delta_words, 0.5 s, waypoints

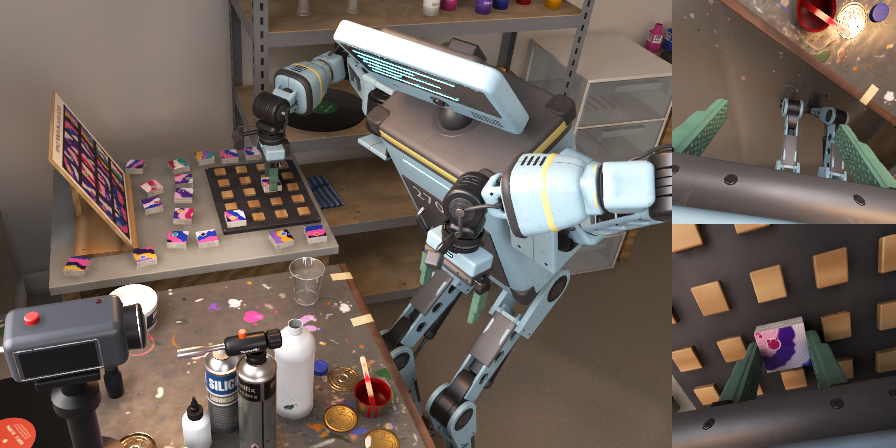R -120 981 1558, -1 100 1, -29 -1 96, 45. L 242 813 934, -1 100 1, -60 -2 80, 110. Base. Camera 1026, 3 58 81, 100 -5 0

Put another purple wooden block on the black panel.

R down 12 close 12 B500500500
